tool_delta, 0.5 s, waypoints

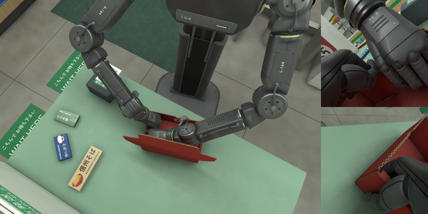R -33 1061 350, -19 98 0, 98 19 -9, 4, tips 14 33 103, 21 50 105, 3 49 104, -10 46 100, -23 48 92. L -33 1027 273, -35 94 4, 93 35 -8, 0, tips 29 -66 77, 14 -39 48, 5 -34 54, -8 -32 49, -19 -32 46. Base. Camera 1080, 1 93 37, 100 -1 0

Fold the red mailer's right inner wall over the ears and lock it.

R502503506511503499496t502529484i496483492m501494497r500499500l500500500 L500513517495498500500t493526523i499501497m500500500r500500501l500500500 B501500500
